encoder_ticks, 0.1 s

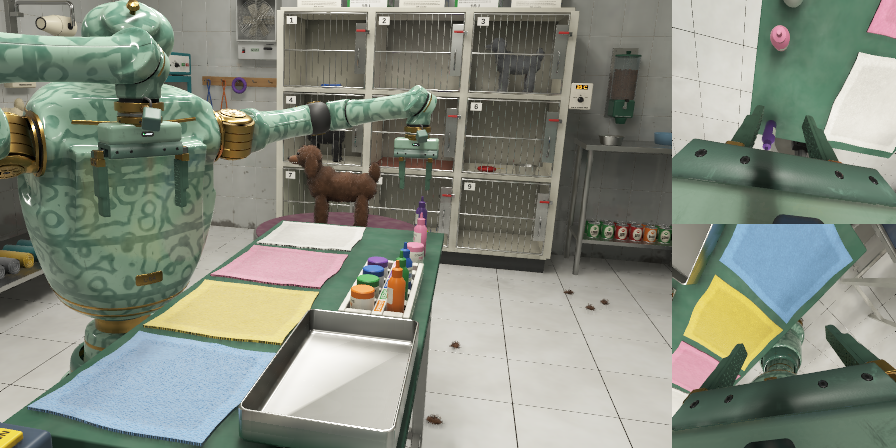R joints 133 35 -100 108 -99 110 -145, 453 -131 237, 0 0 -100, 0 -100 0, 110. L joints 88 106 -67 85 137 -123 -32, 301 672 164, 2 -1 -100, -82 -58 -1, 55. Torso joints 237. Base. Camera 1302 -501 430, -72 65 -24, 66 75 3
3563,2442,915,3273,919,3301,403,110,3049,3257,1290,3015,3602,652,1681,55,237,0,0,2048

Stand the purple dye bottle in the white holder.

3560,2441,914,3273,918,3299,404,110,3077,3251,1259,2903,3570,654,1569,55,238,0,0,2048
